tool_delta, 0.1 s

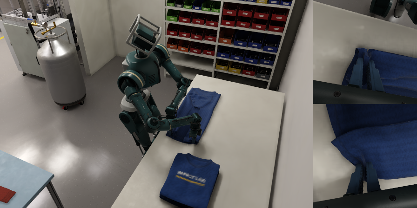R 224 1339 1238, 0 100 0, 41 0 91, 9. L 62 1336 1318, -1 100 -1, 42 1 91, 9. Base. Camera 2156, -2 63 78, 100 3 0

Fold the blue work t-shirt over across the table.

R501502503500500500499 L499503503499500500495 B500500500
